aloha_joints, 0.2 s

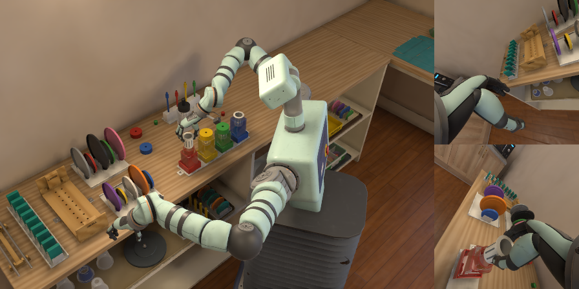R joints 106 63 -85 127 80 -69 89, 473 -56 166, 5 3 -100, 87 49 5, 31, tips 13 16 104, 21 59 106, 5 59 105. L joints 66 114 -57 111 105 -57 48, 484 465 201, 0 0 -100, -99 -14 0, 60, tips 13 -3 104, 20 -75 105, 6 -76 105. Torso joints 188. Base. Camera -23 1183 1361, 21 -70 -68, -96 -29 0
[1.146, 1.994, -0.997, 1.939, 1.831, -0.993, 0.844, 0.75, 0.013, -0.003, 0.104, 0.020, -0.075, 0.105, 0.006, -0.076, 0.105, 1.851, 1.094, -1.482, 2.217, 1.402, -1.206, 1.562, 0.38, 0.013, 0.016, 0.104, 0.021, 0.059, 0.106, 0.005, 0.059, 0.105, 0.188, 0.000, 0.000, 0.000]

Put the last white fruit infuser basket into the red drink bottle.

[1.146, 1.993, -0.997, 1.939, 1.831, -0.993, 0.844, 0.75, 0.013, -0.002, 0.105, 0.020, -0.075, 0.105, 0.006, -0.076, 0.105, 1.814, 1.079, -1.495, 2.225, 1.335, -1.211, 1.591, 0.20, 0.014, 0.027, 0.103, 0.020, 0.053, 0.104, 0.005, 0.054, 0.103, 0.188, 0.000, 0.000, 0.000]
